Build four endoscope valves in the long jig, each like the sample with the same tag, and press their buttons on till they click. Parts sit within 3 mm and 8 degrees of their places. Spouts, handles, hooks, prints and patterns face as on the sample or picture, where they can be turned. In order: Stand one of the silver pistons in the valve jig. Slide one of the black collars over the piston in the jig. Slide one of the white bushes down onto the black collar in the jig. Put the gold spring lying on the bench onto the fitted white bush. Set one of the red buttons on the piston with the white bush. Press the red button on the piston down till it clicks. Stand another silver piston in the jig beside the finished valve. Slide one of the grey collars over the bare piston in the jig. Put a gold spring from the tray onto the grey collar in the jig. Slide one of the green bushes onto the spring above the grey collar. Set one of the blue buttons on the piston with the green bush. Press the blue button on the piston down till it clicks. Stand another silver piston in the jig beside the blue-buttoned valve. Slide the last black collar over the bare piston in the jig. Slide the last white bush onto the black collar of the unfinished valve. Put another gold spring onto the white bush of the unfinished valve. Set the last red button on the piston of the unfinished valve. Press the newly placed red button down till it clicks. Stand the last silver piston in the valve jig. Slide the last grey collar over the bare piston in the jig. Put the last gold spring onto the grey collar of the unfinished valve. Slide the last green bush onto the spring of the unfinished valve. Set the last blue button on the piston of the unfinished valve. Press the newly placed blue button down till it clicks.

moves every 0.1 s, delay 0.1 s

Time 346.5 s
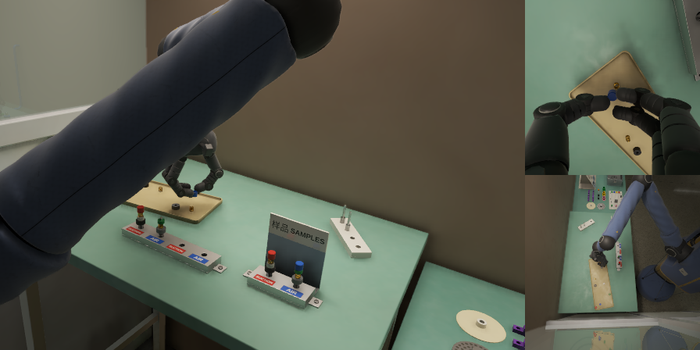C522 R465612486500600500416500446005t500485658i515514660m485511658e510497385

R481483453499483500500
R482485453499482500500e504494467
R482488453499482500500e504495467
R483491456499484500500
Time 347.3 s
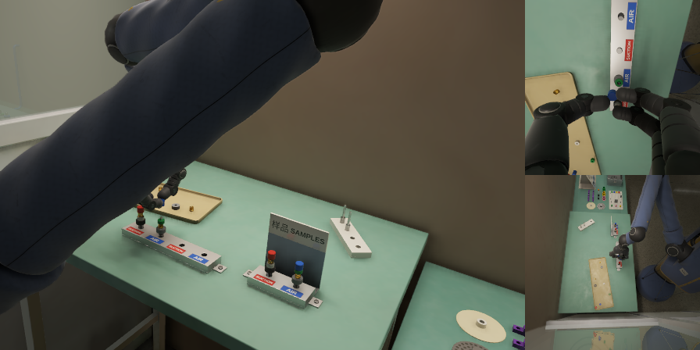C522 R452604451500600501449501414005t500485658i515514660m485511658e515495361

hold
hold
R503500496
R506502495
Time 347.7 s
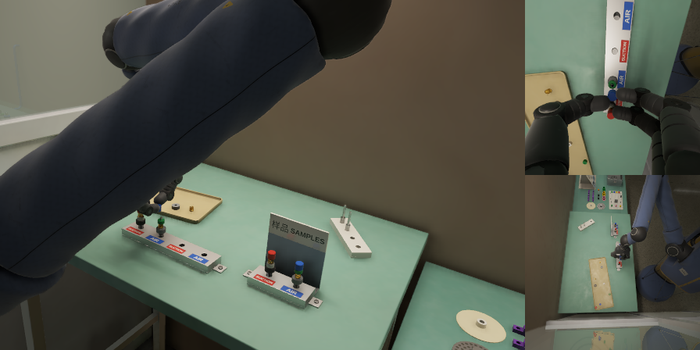C522 R452605450500600500450500413005t500485658i515514660m485511658e516496360

R505503496
R503503497
R500502498i500495498m500499500
R499501498
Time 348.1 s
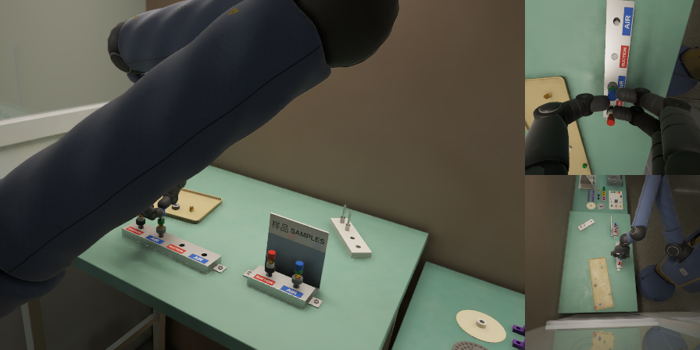C522 R454607449500600500450500413005t500485658i515514660m485511658e517498360

R499501499
R499501499
R498501500
R498501500
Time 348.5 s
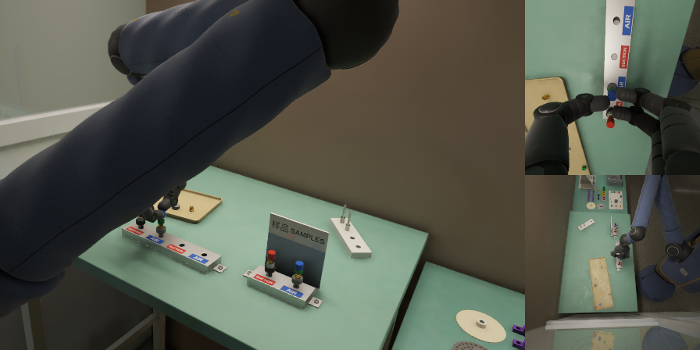C522 R454608449500600500450500413005t500485659i515514660m485510658e517498360

R499501499
hold
R500500499
R499499499
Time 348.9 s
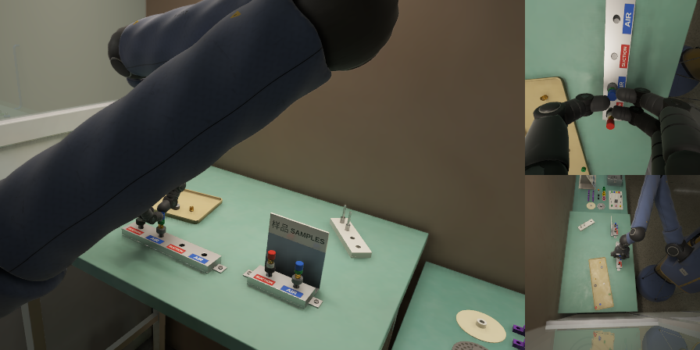C522 R454609449500600500450500413005t500485659i515514660m485510658e517498361

hold
hold
R500499499i500496498
Rt500501500i500499500
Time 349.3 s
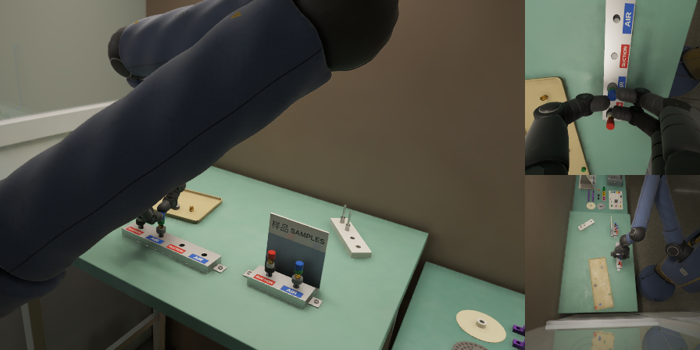C522 R454609449500600500450500413005t500485659i515514660m485510658e517498361

Rt500499500i500501500m500501500
R499497499t500498500i500502500m500502500
R499493499t500496500i500503500m500504500
R499491499
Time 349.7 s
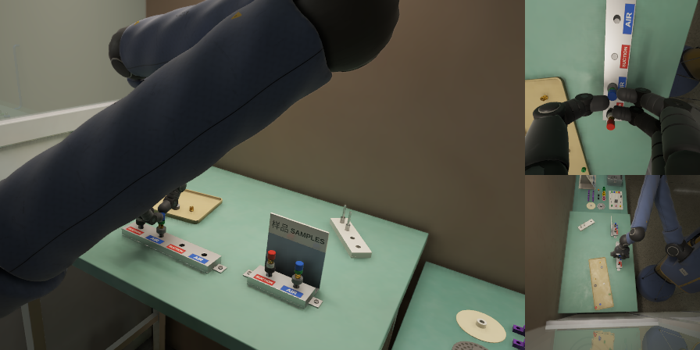C522 R454609449500600500450500413007t500483659i515516661m485511658e517498360

R499493499t500498500m500503500
Rm500503501
Ri500500499m500503501
Rt500501500
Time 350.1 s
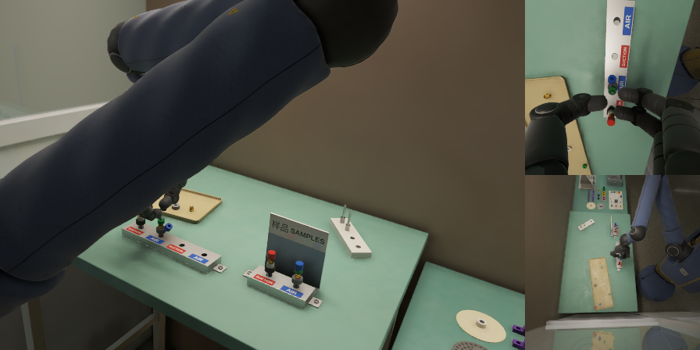C522 R454607449500600500450500413013t500481659i515518661m485515659e517497360

Rm500502501
hold
hold
hold
